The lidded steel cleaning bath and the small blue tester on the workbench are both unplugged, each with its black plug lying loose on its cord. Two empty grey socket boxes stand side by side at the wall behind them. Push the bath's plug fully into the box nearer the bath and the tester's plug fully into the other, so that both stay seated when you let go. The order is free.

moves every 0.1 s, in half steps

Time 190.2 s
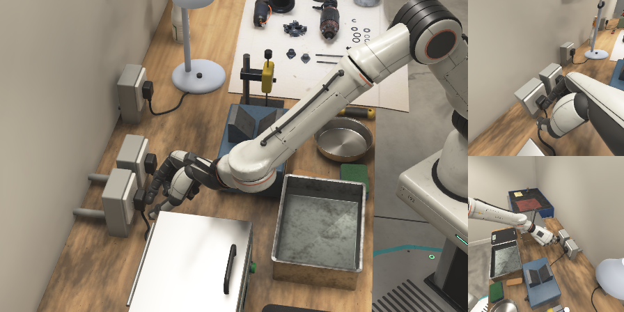C544 R458788505436574477474508596013t522540676i522586676m509561605r486557594l469556584e591682516

R478496506i499510503
R474498503i499513503
R474500499499498503500i499516504m499500501
R474496494i499519504
R474494494i498521504
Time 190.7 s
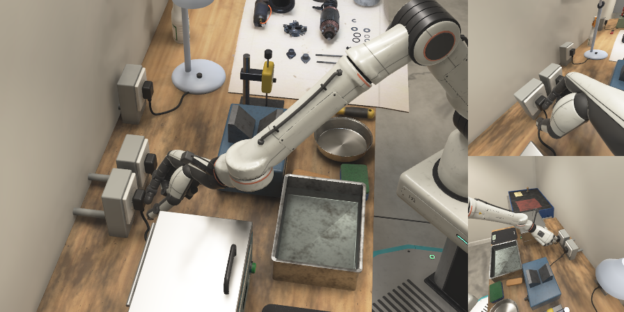C544 R458788505437574477475508596013t522539676i523585675m508561606r486557594l469556584e590683516

R473492497i499523504
R477492499i499524505m499500500
R492494498i499525505
R511496496i499527505
R520500498i500526503m499500499
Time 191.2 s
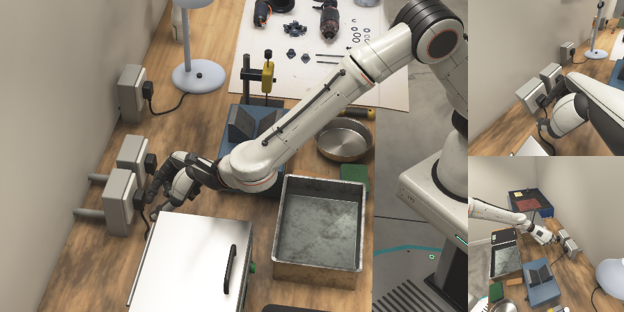C544 R460788504436574476474508596020t522539676i522598679m508562606r486557594l469556584e591681516

R520500503i499521502
R514500504i499512501m499500500
Ri499504500m499500500
Ri499497500
Ri499493499
Ri500487498
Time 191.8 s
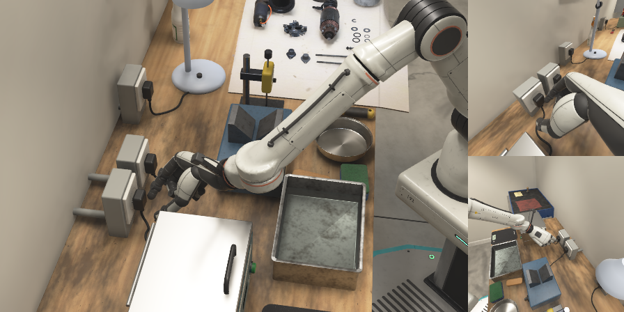C544 R462788504436573476474508596026t522539676i522610680m507561605r486557594l469556584e593680517

Ri501486498
Ri501488498
Ri501492499m499501501
hold
Ri501497500
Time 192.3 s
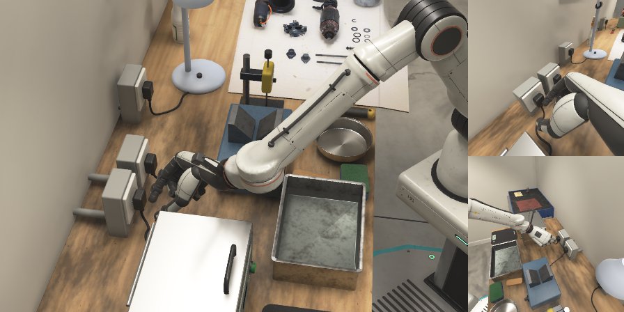C544 R462788504436573476473508596019t522539676i525596678m506561605r486557594l469556584e593680517

hold
Rm499501501
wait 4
Rm499501501
Ri500499500
hold
Rm499500501
Ri500498499
Rm498500500
R498498501i501499500
R493502504
R490506506
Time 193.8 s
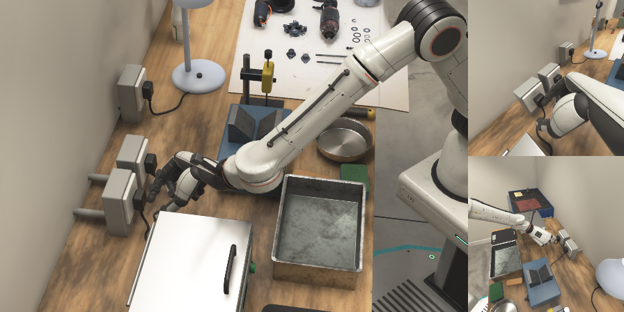C544 R461788504436573476474508596018t522539676i528594678m503561605r486557594l469556584e592681517

R485506506m499501501
R481500504m498501501
R476498502m498501501
R470498501i499505501
R466498501i498508502m498501501
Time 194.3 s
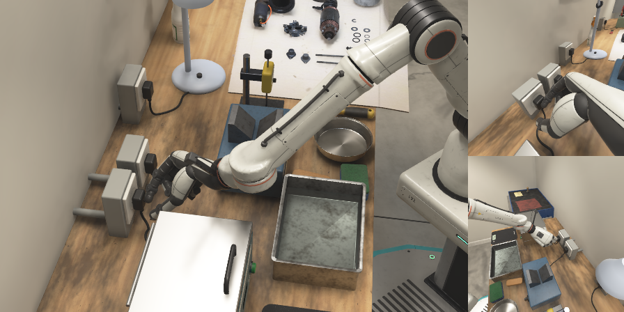C544 R459789506436574478475508597014t522539676i528587676m502560604r486557594l469556584e590683516

R466498501i498510502
R463500496i497513504
R461500492i496516504m498501501
R461498488i495519505
R463496487i493522505
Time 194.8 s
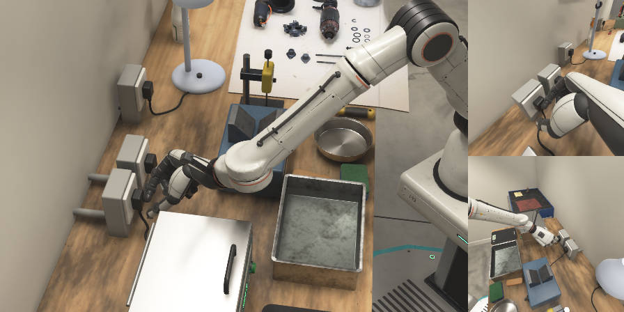C544 R457790507436574479477507597011t522539676i526583674m502559602r486557594l469556584e589684516

R464494488i492524505
R467494491i492524505m498503503
R485496490i493525505m498502502
R505500488i492524504m497503503
R516504491i492522503m497502502
